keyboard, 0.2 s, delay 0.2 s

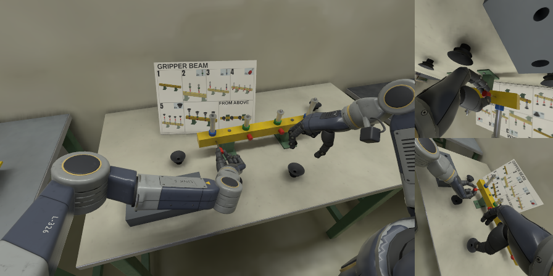R 282 424 381, 0 100 -1, -80 0 60, 52, tips 15 13 125, 24 80 126, 6 80 125, -10 40 66, -21 39 60. L 47 527 451, -24 0 97, -57 -81 -14, 10, tips 15 -31 124, 24 -56 125, 6 -57 126, -10 -43 56, -22 -42 51. Base. Head -13 45. Camera 617, 0 71 71, 100 0 0

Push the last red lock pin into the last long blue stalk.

R> x1 L> a2 w5 x10
